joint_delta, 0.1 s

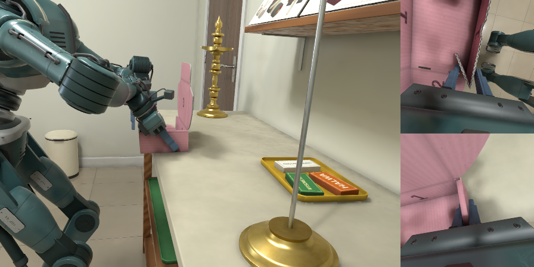R joints 65 45 -93 125 24 -80 88, 452 -143 822, 63 0 -78, 0 -100 0, 9. L joints 53 30 -67 118 65 -93 -13, 357 38 835, 0 -24 -97, -100 1 -1, 35. Torso joints 349. Base. Camera 338 -1023 1096, 21 94 -25, 98 -20 6

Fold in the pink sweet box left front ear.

R495499496498487502506491 L503482497489499499506500 B500500500
